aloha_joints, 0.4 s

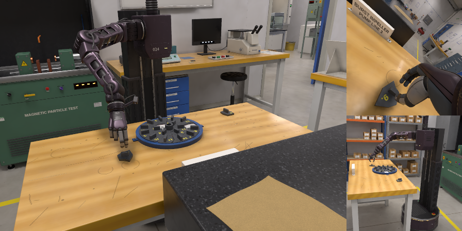R joints 85 61 -123 76 52 -28 68, 545 -425 64, 0 -1 -100, 94 -33 0, 25, tips 13 21 105, 20 58 106, 5 58 105, -8 34 56, -18 33 50. Torso joints 698. Base. Camera 1361 -725 497, -79 50 -36, 55 84 -3
[1.483, 1.067, -2.155, 1.330, 0.910, -0.485, 1.193, 0.31, 0.013, 0.021, 0.105, 0.020, 0.058, 0.106, 0.005, 0.058, 0.105, -0.008, 0.034, 0.056, -0.018, 0.033, 0.050, 0.698, 0.000, 0.000, 0.000]

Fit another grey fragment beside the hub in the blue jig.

[1.449, 1.051, -2.146, 1.297, 0.895, -0.464, 1.210, 0.31, 0.013, 0.021, 0.105, 0.020, 0.058, 0.106, 0.005, 0.058, 0.105, -0.008, 0.034, 0.056, -0.018, 0.033, 0.049, 0.698, 0.000, 0.000, 0.000]
